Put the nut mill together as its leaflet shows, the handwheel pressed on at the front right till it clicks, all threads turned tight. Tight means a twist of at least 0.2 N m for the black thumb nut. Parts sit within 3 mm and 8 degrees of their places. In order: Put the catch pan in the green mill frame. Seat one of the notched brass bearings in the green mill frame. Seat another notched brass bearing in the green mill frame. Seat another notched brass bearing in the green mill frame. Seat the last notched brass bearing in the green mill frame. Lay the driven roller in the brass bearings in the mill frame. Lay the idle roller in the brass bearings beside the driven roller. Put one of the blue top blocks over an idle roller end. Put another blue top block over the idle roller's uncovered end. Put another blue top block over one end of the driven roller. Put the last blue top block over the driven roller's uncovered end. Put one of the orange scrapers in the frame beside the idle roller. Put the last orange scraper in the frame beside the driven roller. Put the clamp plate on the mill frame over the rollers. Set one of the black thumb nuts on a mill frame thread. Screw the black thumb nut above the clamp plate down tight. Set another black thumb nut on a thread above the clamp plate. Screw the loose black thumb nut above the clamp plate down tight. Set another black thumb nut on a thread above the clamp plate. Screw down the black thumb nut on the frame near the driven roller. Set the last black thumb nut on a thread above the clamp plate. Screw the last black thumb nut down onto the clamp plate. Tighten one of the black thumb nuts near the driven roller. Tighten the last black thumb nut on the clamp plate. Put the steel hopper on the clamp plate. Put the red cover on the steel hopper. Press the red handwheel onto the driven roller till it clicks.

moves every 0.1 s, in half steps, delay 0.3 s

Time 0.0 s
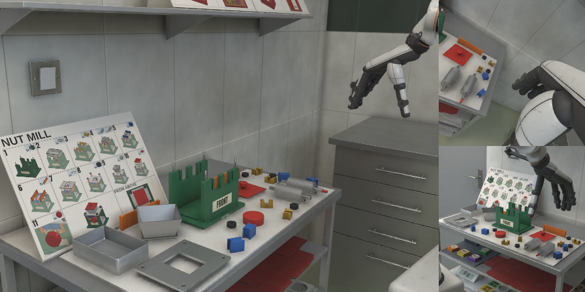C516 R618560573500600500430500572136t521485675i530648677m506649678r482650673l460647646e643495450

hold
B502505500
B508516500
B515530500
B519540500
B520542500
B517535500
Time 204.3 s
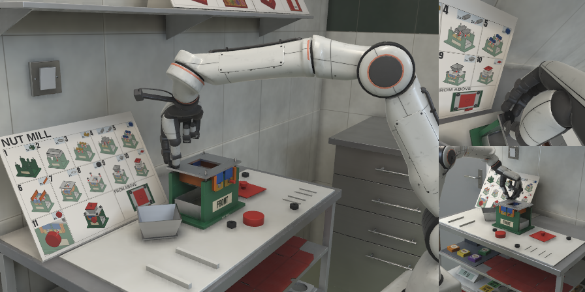C516 R471591535499600505479495598014t513549675i535583677m509587678r486561579l469559573e581521466

Rt504492501i500507500m500506500r500498505l501498503
Rt507491501i499508500l501496505
Rt509490502i499505501r500497510l501497508
Rt508493502r500499506l500499505
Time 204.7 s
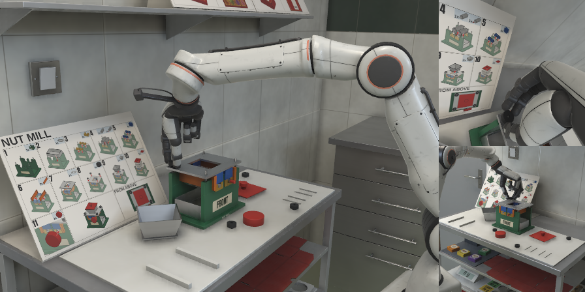C516 R471591535499600505480495598019t513547675i535586678m509588678r486561579l469559573e581521466

Rt506495501i500499500r500500505l501500503
Rt502499501r500500503l501500502
R504486499t498503500l501500502
R507464498500498500500t497504500m499500500r500500503l500500503
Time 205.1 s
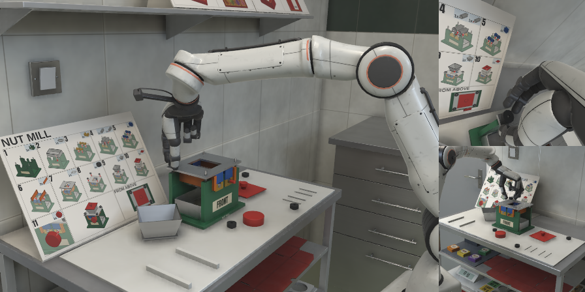C516 R471591535499600505480495598035t523537677i534593678m509593678r486558589l469556580e581521466

R531450503500492500500r500499502
R571454511498484499500r500499502l500500502
R606470519498478499500
R624482522497476501500
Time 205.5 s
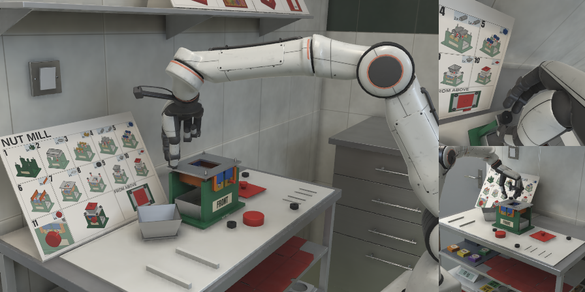C516 R472587535499600505479495598032t522539677i534592678m509593678r486558592l470555583e584519465

R627492518497476501500m501500500
R629498519498476499500
R629502519499478497500
R629502519499478497500
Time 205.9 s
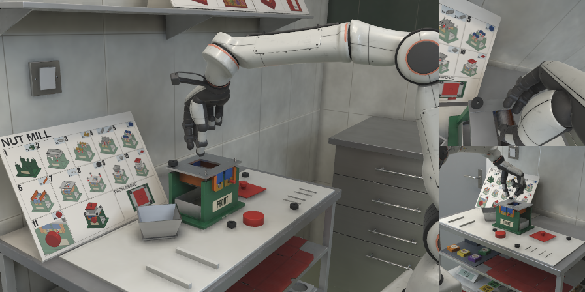C516 R494582539498600503463496593032t522540677i534592678m508593678r486557594l470555584e607512459

R629502519499478497500
R629504521499478497500
R621518518499476497500
R611536517499476497500
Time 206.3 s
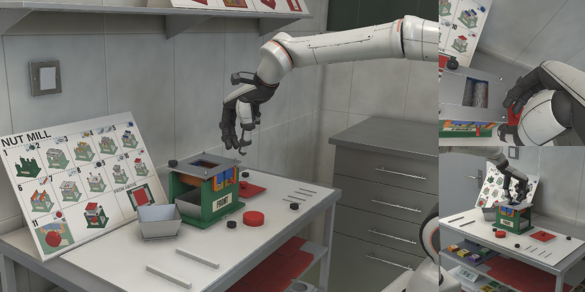C516 R521582543498600502447497585032t522540677i534592678m509593678r486557594l470555584e625510448

R598556516499476497500
R580582514499476496500
R560604511499476496500
R536614507499478497500
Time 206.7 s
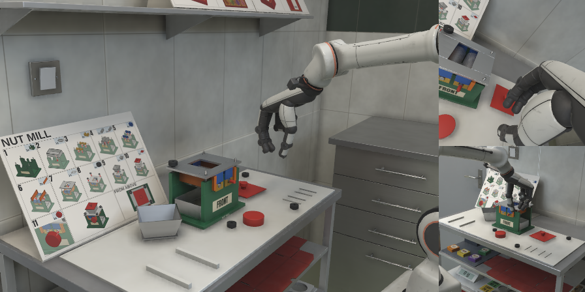C516 R546588547498600502433497574032t522540677i534592678m509593678r486557594l470555584e629512438

R518606504499482497500
R506584502501488498500
R500556500501494498500
R501524498
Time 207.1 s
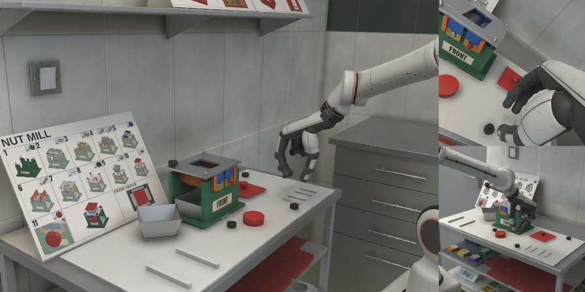C516 R557610548499600500421499561032t522540677i534592678m509593678r486557594l470555584e624511444

R501504498
hold
hold
hold
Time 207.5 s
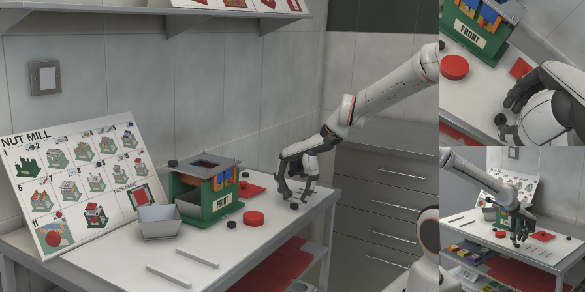C516 R558620549500600500419500558032t522540677i534592678m509593678r486557594l470555584e623510447

hold
R498500499
hold
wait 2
R501512498499498502500
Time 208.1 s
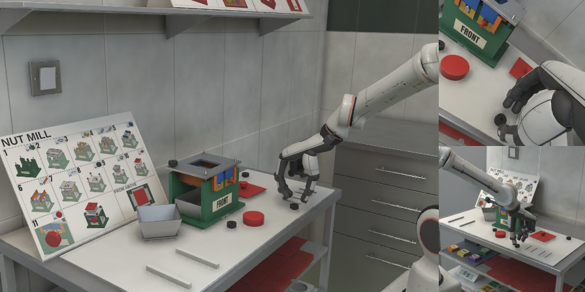C516 R558620549500600500419500558032t522540677i534592678m509593678r486557594l470555584e623510447

R501524498
R501530498
R501528498
R501518498
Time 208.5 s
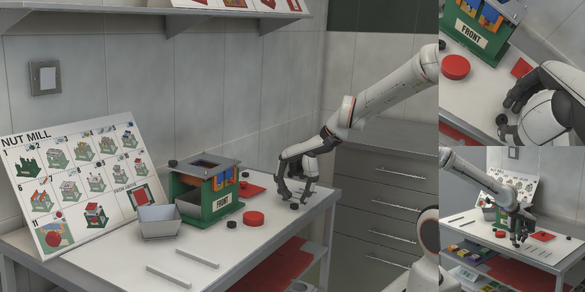C516 R557623548499600500418499557032t522540677i534592678m509593678r486557594l470555584e622510449

R501504498502500501500
hold
Rt499501499
Rt500504499i500498500m500497500
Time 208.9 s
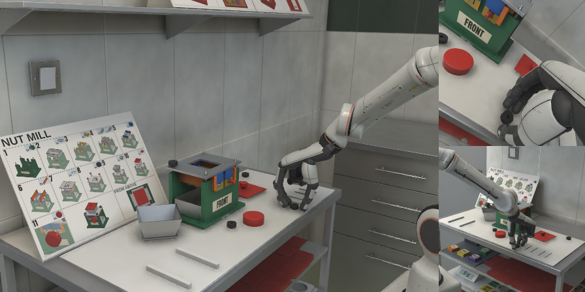C516 R557626548499600500418499558032t522540677i534592678m509593678r486557594l470555584e622510450

R500502500t500506500i500496500m500495500
Rt500505500m500495500
Rt500505500i500496500m500495500
Rt500507499i500496500m500495500
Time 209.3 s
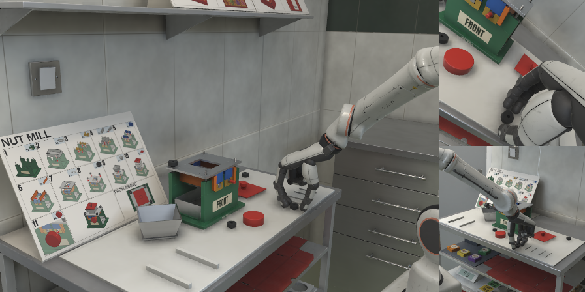C516 R558626548499600500418499557029t521540677i534590678m509590678r486557594l470555584e622510450

Ri500496500m500495500
Rt500508499i500496500m500494500
Rt500508499i500496500m500494500
Rt500503499i499500500m500499499
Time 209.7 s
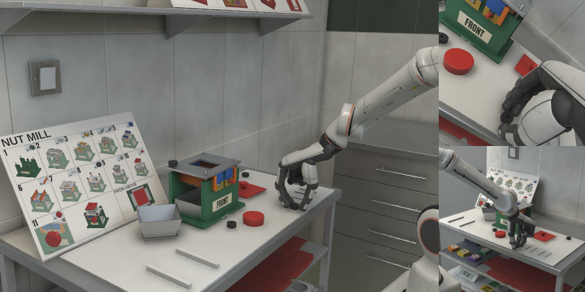C516 R558626548499600500418499558021t522543677i534585678m509584678r486557594l470555584e622510450

Rt500507498i499499499m499498498r500500499l501500499
Rt500511497i499498499m499497498r500500496l501501497
Rt501514496i500496498m499496498l501501496
R500498500i500496499r500500496l501501496
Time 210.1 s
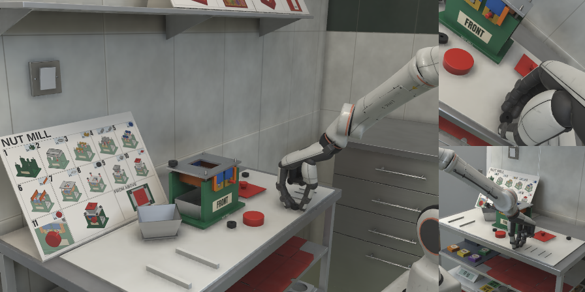C516 R558626548499600500418499558019t522543677i533584678m509582678r486557594l470555584e622510450

R500478500500498500500r500500496l501501496
R496450499500492500500t500509498r500500496
R484416492502482501500t499507499r499501496l500501497
R469400485500472500500t500508498r499501496l500500497
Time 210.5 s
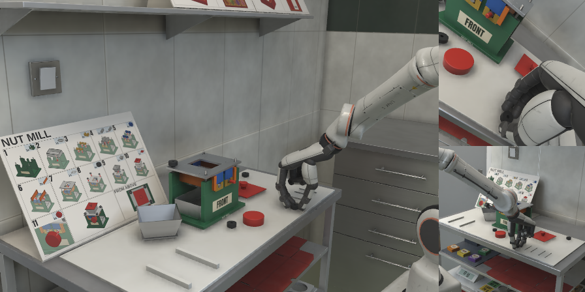C516 R557625548499600500418499557017t522546676i534585678m508582678r486557588l470557579e622510450

R446398474500464500500t500510497i499495498r499501496l500501497
R426410465498462499500t500511497m500495498r500501496l500501497
R409426457498460499500l500501497
R400440453497460501500r500502498l500501498
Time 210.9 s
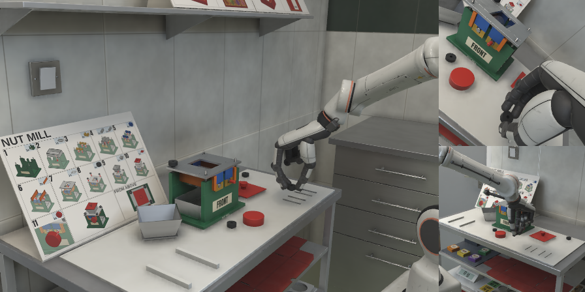C516 R551606545499600501409498540017t522545677i534584678m508582678r486558583l470558575e624511446

R394450451497462501500
R391456450497464501500
R391460448497462501500r499502499
R391460448497462503500
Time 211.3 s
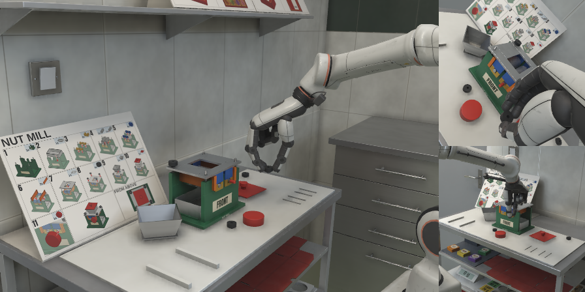C516 R530592536500600501401500513016t521546676i534584678m509582678r486559580l469559573e621510452

R392466450499462504500
R396478452499462504500
R421500461499466502500
R451516476497476501500
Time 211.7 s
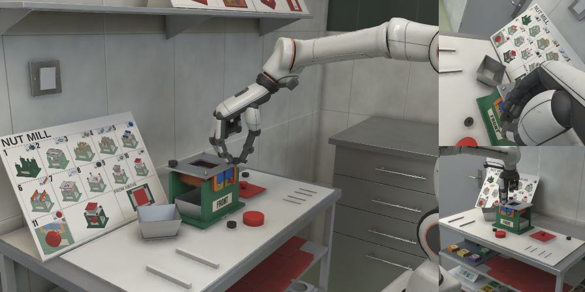C516 R506584525500600501401500485016t521546676i534584678m509582678r485561580l469559573e611511462

R479514488497488503500
R495504496
hold
Rt500507499i499496499m500497499
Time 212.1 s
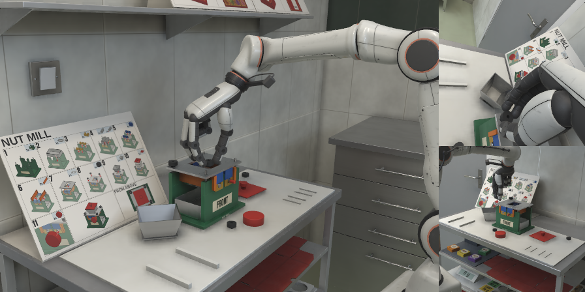C516 R494586519501600500406501466016t521546676i534584678m509582678r485561580l469559573e602514468

R502498501499500502500
hold
R502500501
R501502503497500501500
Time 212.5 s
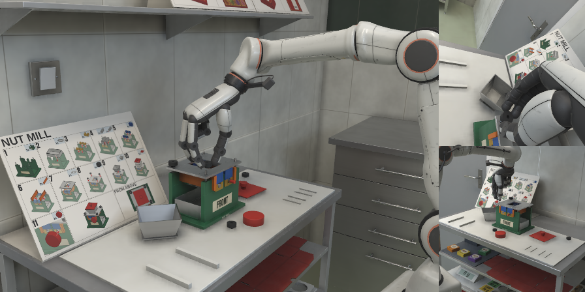C516 R494586519499600500406499466017t521545677i534584678m509582678r485561580l469559573e602514468

R501504504496500501500
R501506504494500500500
R499506504496504501500
R501504503497512501500
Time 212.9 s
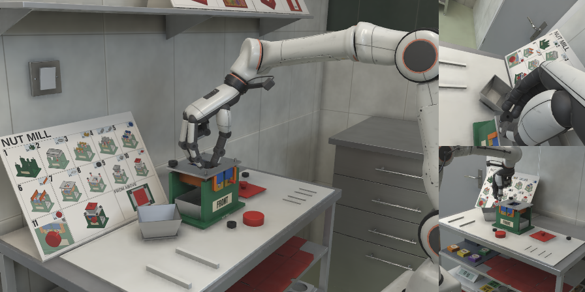C516 R494586520499600498406498466017t521545677i533584678m509582678r485561580l469559573e601514469

R504502501500518500500
R504500499500520500500
R503500497500520500500t500509498i499495499
R503498497502520501500t500510497m500496498
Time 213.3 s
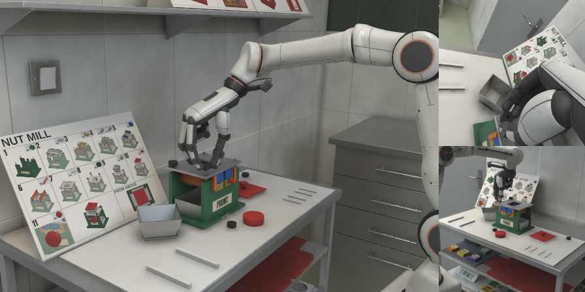C516 R493588520499600496403498474017t521545677i533584678m509582678r485561580l469559573e602514469

R503498497502520501500i499494498m500495498
R503498499502520501500t500510497
R500500500499520502500
R500500500499520502500
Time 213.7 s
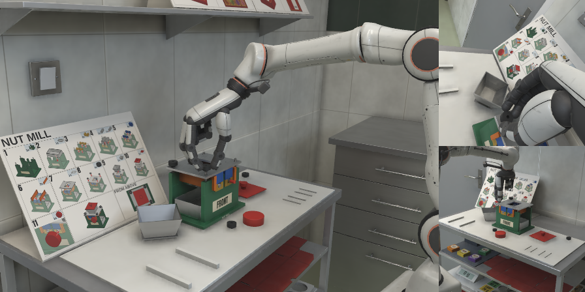C516 R493588520499600496401498489017t521545677i533584678m509582678r485561580l469559573e605513465

R502500501502520501500
R504498499502518501500
R504500499500518500500
R503500499500520500500
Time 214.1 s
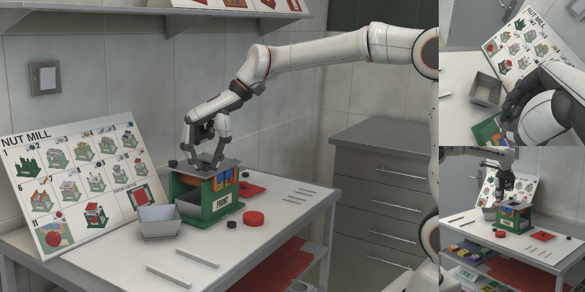C516 R493588520498600496400498504017t521545677i533584677m509582678r485561580l469559573e608512462

R503500499502516501500
hold
hold
Rt500509498i499496499m500497499
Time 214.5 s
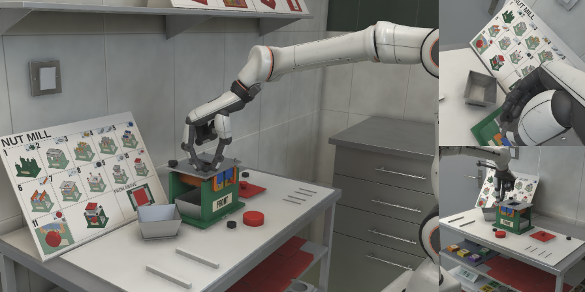C516 R493589520497600496402498518017t521545677i533584678m509582678r485561580l469559573e611511460

Rt500508498m500498499
hold
hold
R504498499
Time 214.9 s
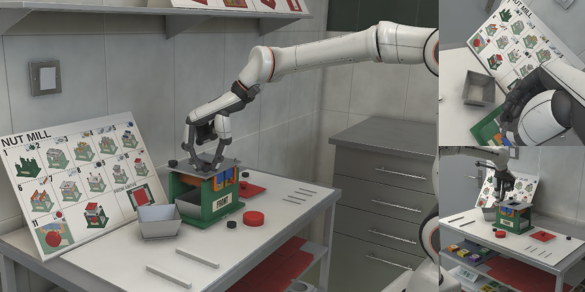C516 R493589520497600497402498518017t521545677i533584678m509582678r485561580l469559573e611511460

hold
hold
hold
R503500499
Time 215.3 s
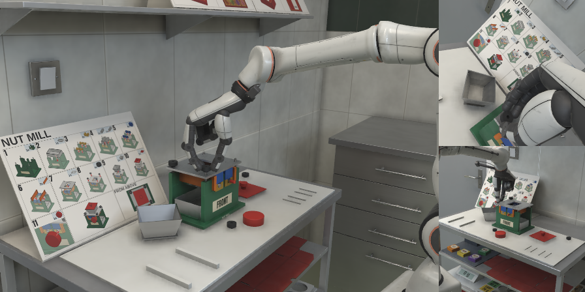C516 R494589520497600497402498518017t521545677i533584678m509582678r485561580l469559573e611511459

R503504499
R502506501
R502506501
hold
Rm500496499
Rt501509498i499494498
